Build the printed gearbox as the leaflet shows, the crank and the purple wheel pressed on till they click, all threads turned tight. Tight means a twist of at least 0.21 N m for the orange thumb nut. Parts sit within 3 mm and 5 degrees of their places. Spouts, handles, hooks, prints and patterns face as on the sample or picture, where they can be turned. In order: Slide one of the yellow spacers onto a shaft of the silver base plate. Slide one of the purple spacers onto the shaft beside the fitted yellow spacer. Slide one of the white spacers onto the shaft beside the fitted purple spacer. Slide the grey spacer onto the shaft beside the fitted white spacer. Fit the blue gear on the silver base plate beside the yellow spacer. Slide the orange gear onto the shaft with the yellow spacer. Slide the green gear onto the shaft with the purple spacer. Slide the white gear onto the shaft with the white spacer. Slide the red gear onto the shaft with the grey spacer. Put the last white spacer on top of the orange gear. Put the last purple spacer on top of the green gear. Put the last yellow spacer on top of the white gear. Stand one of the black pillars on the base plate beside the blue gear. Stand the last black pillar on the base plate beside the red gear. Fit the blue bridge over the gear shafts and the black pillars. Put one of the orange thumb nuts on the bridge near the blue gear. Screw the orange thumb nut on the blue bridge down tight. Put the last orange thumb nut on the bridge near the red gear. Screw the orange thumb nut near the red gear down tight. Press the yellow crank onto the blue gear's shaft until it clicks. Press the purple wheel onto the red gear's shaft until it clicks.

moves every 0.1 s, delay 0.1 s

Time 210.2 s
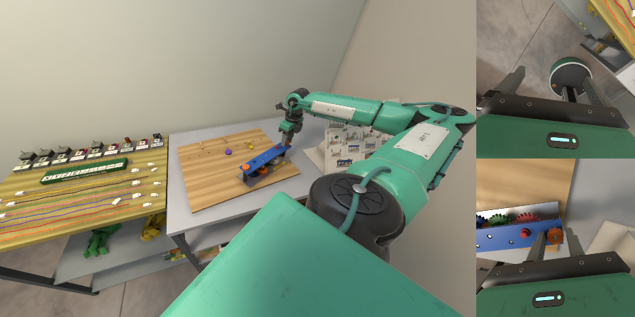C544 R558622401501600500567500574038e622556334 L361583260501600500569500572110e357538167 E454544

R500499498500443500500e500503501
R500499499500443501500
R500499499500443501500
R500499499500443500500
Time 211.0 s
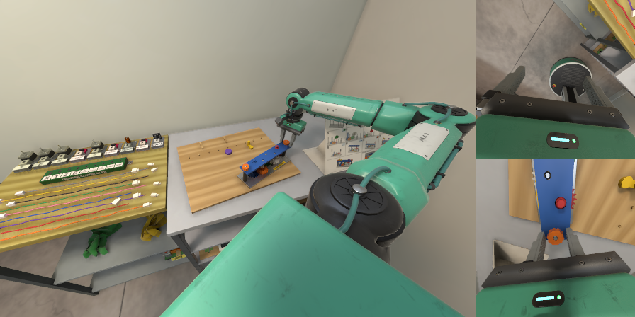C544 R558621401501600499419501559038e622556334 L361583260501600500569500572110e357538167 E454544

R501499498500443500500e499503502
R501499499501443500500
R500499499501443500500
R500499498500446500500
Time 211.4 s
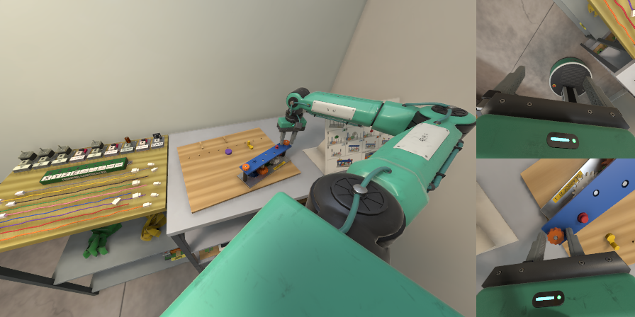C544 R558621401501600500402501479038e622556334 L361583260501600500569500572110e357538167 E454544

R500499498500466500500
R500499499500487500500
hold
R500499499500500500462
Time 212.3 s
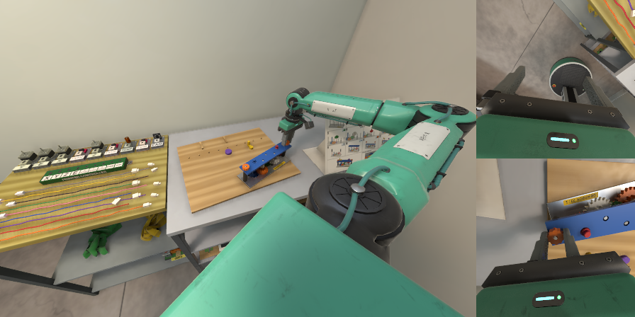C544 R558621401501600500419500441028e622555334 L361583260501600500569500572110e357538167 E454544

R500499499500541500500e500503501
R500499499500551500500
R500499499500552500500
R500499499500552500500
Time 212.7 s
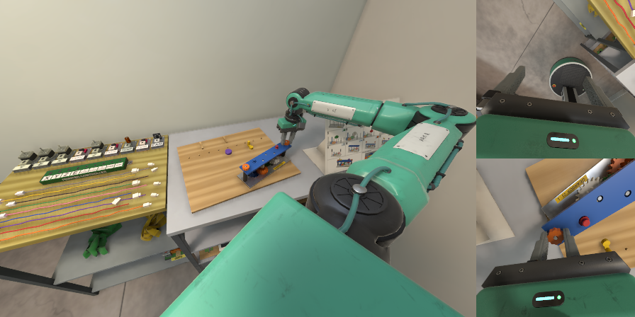C544 R558621401501600500401501487028e622556334 L361583260501600500569500572110e357538167 E454544

R500499499500553500500e500503501
R500499499500553500500
R500499499500553500500
R500499499500552500500
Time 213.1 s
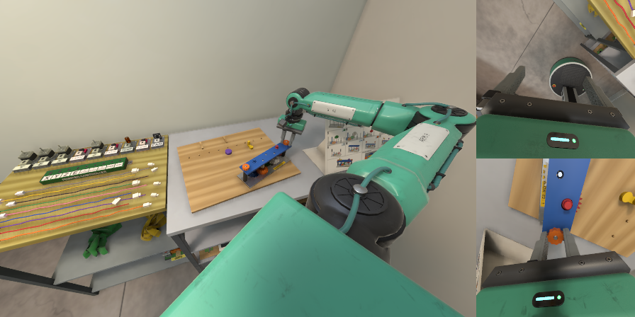C544 R558621401501600500420501560028e622556334 L361583260501600500569500572110e357538167 E454544

R500499499500552500500
R500499499500553500500e499502502
R500499499500553500500
R500499499500552500500
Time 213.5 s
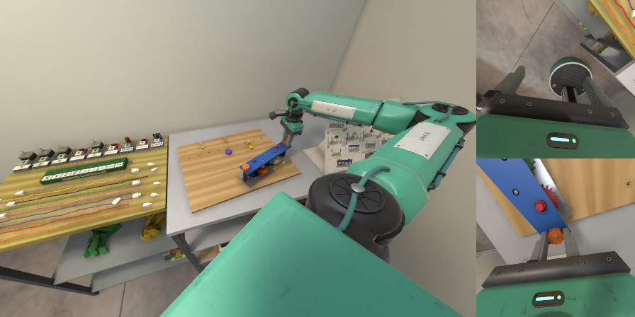C544 R558621401501600500494500600028e622556334 L361583260501600500569500572110e357538167 E454544

R500499498500552500500
R500499498500553500500e499503502
R500499498500553500500
R500499499500553500500
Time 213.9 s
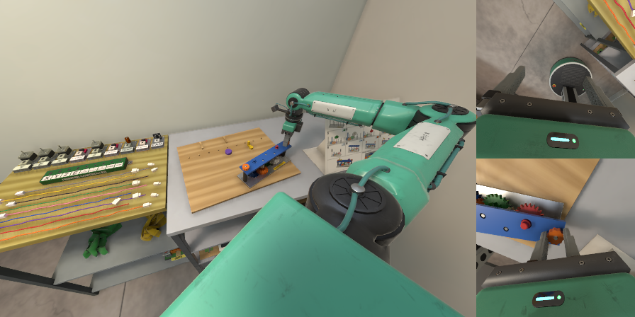C544 R558621401501600500557500582028e622556334 L361583260501600500569500572110e357538167 E454544

R500499499500552500500
R500499499500552500500
R500499498500551500500e499503502
R500499498500544500500
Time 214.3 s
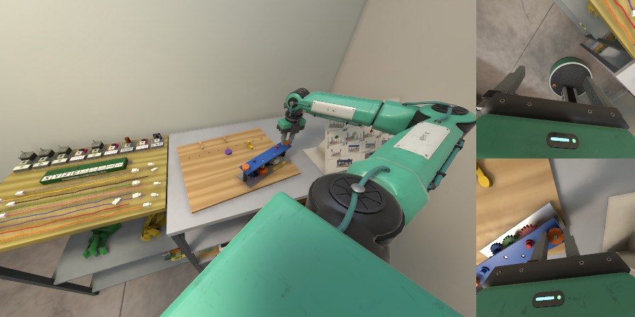C544 R558622401501600500598499520028e622555334 L361583260501600500569500572110e357538167 E454544

R500499498500535500500
R500499498500525500500
R500498498500518500500
R500498498500512500500
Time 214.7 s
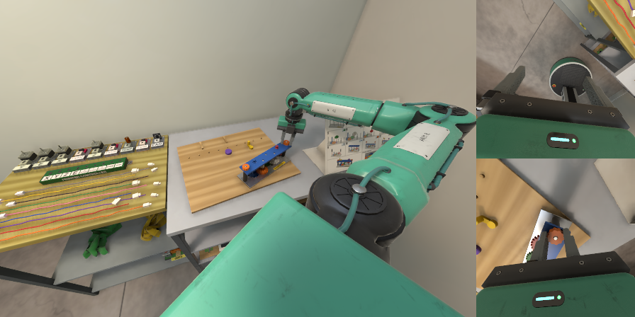C544 R558621401501600500595499467028e622556334 L361583260501600500569500572110e357538167 E454544

R500498498500509500500
hold
hold
hold
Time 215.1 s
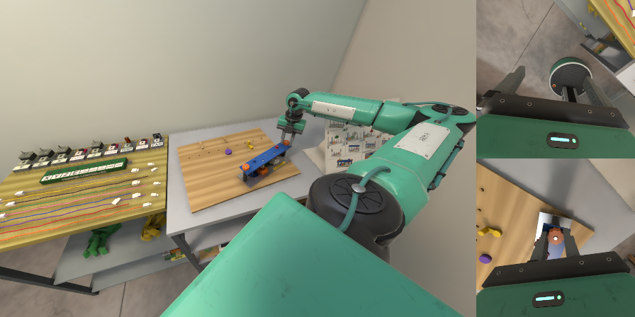C544 R558621400501600500589499455028e622556334 L361583260501600500569500572110e357538167 E454544

hold
R500498498500508500500
R500498498500514500500
R500498498500511500500
hold
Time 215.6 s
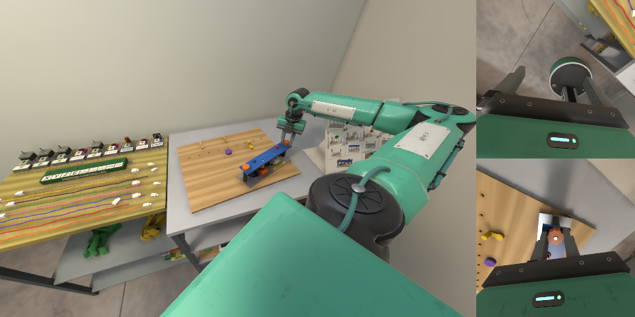C544 R558621400501600500585499447028e622555334 L361583260501600500569500572110e357538167 E454544

hold
R500498499500501500510
hold
hold
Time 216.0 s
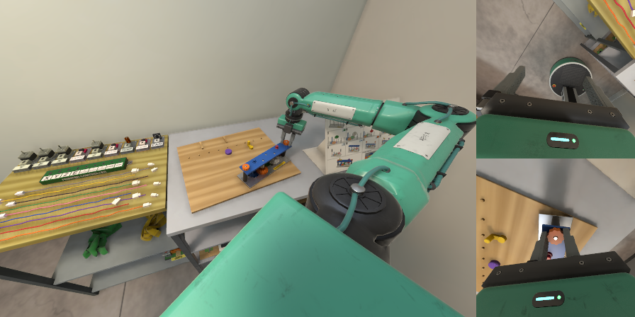C544 R558621401501600500583499445036e622555334 L361583260501600500569500572110e357538167 E454544

R500499499
R500498499
R500490499
R498481499500498500500
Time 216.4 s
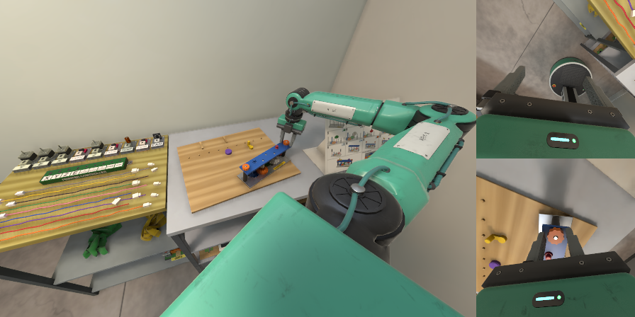C544 R558621401501600500583499444038e622555334 L361583260501600500569500572110e357538167 E454544

R489477503500491500497
R477480508500482500500
R467494514500474500500
R461509516500469500500
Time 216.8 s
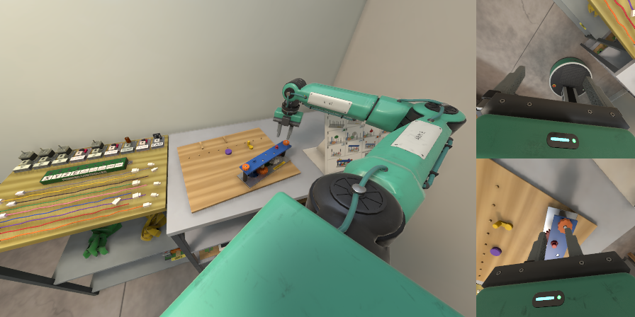C544 R551613404501600500592499460035e619556338 L361583260501600500569500572110e357538167 E454544

R459517517500467500500
R459517517501467500500
R459517516501468500500
R459517516500468501500
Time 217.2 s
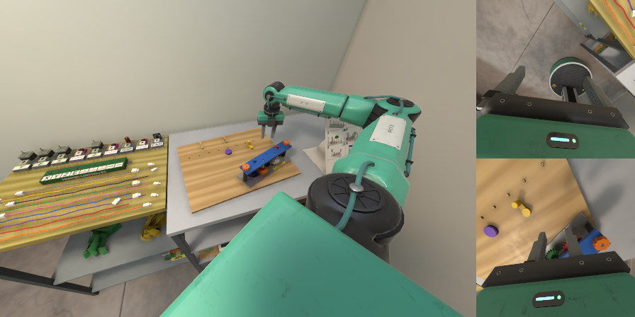C544 R534620411501600500600499507035e607559351 L361583260501600500569500572110e357538167 E454544

R464517515500471501500
R470516512501476500500e472506520
R482514506501485500500e482502512
R492510502
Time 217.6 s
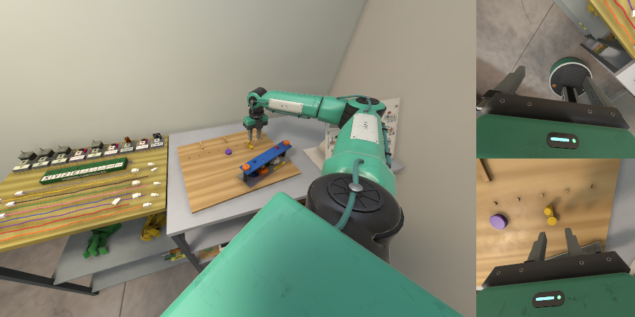C544 R519628417501600500590499545035e595562361 L361583260501600500569500572110e357538167 E454544

R499505499
R501501499500500500500
R501499499
hold
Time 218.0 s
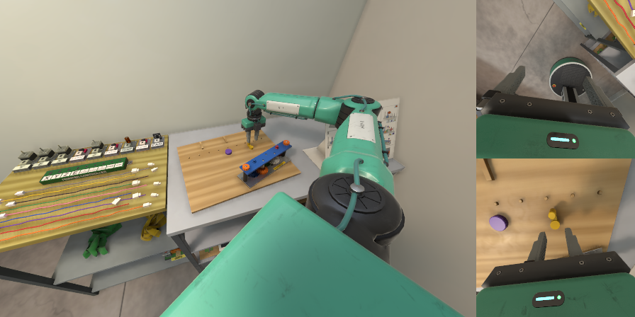C544 R519630418501600500588499547035e592563362 L361583260501600500569500572110e357538167 E454544

R500500499
R500507499500499501500
R499515499
R499521499500499500500
R499522499
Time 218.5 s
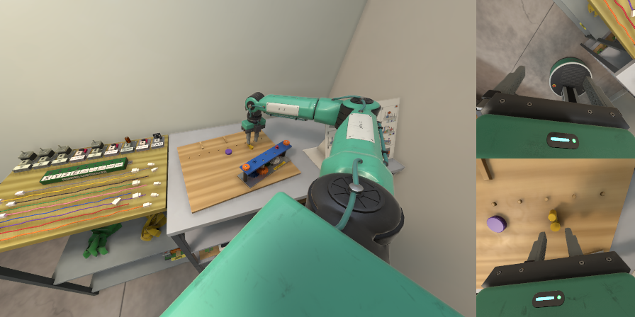C544 R518634418500600499588500548035e592563362 L361583260501600500569500572110e357538167 E454544

R500519498
R500512499
R500506499
R501502499
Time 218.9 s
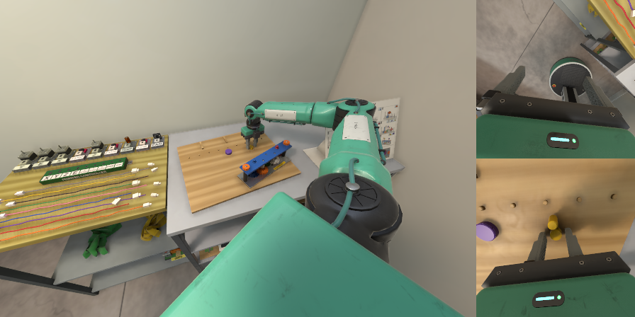C544 R518642417501600499588500548035e591565363 L361583260501600500569500572110e357538167 E454544

hold
hold
R500498499501500500465
hold
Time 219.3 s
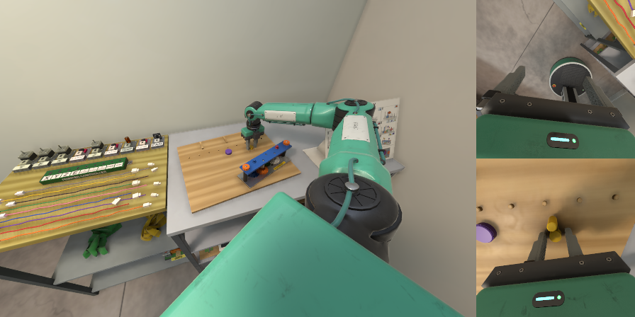C544 R518643418501600499588500548035e591565363 L361583260501600500569500572110e357538167 E454544

hold
R500499499
hold
hold
R500488498
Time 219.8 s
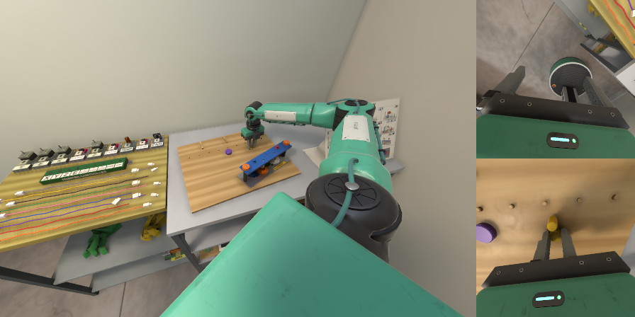C544 R518643418501600500588499548021e591565363 L361583260501600500569500572110e357538167 E454544

R500476496500497500500
R501465486500487500500
R502462475500476500500
R503468466500467500500
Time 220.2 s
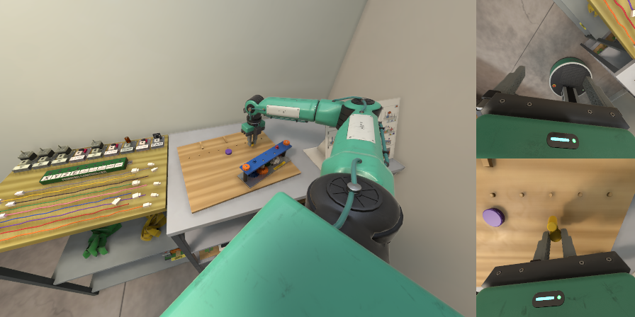C544 R518632414501600500581499559021e593563361 L361583260501600500569500572110e357538167 E454544

R503476461499461500500
R502481459499459500500
R502482459500459500500
R502483458500459500500
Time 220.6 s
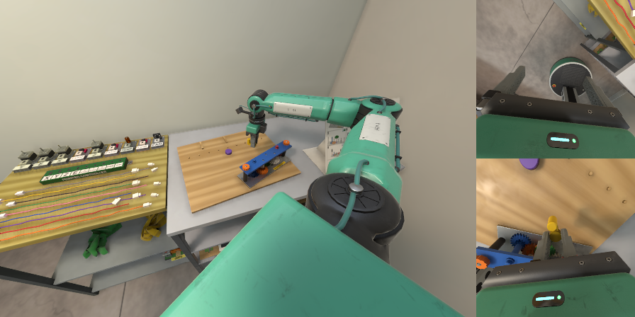C544 R519622398500600500537500593021e601561356 L361583260501600500569500572110e357538167 E454544

R503482458499459500500
R503482458499458500500
R502483459499459500500
R502484462500462500500
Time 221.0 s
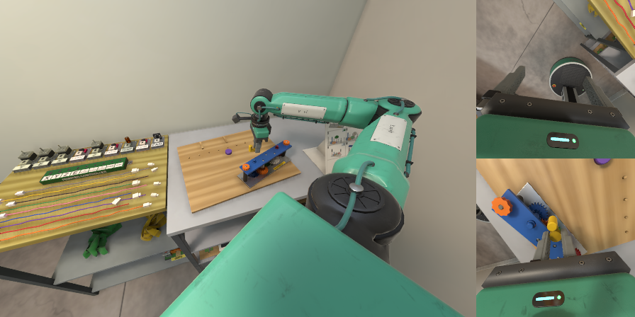C544 R520615381500600500477500597021e607559351 L361583260501600500569500572110e357538167 E454544

R502487466500466500500
R502496476499476499500
R501505487499487499500
R500506495499495500500
